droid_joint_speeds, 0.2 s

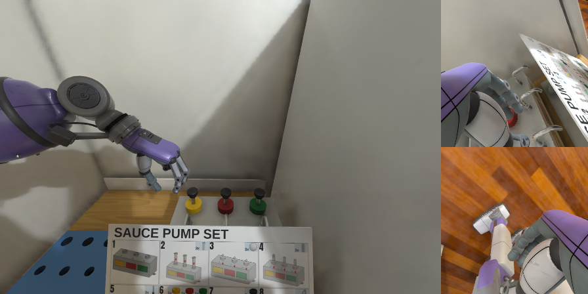R joints -15 23 -26 53 -29 23 -130, -29 -214 472, 75 43 -50, -60 12 -79, 30, tips 15 25 124, 21 69 125, 4 69 126, -12 70 122. L joints 139 72 -96 115 124 -68 -35, 420 193 1091, 1 -3 -100, -23 97 -3, 29, tips 15 -25 124, 24 -68 126, 6 -69 125, -10 -40 66. Torso joints 417. Base. Camera 181 18 1328, 88 17 -45, 20 -98 0

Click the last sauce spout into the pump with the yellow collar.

[0.00, 0.00, 0.00, 0.00, 0.00, 0.00, 0.00, 0.69, 0.000, 0.000, 0.000, 0.000, 0.000, 0.000, 0.000, 0.000, 0.000, 0.000, 0.000, 0.000, 0.00, 0.01, 0.01, 0.01, 0.00, -0.01, 0.01, 0.70, 0.000, 0.000, 0.000, 0.000, 0.000, 0.000, 0.000, 0.000, 0.000, 0.000, 0.000, 0.000, 0.000, 0.000, 0.000, 0.00]
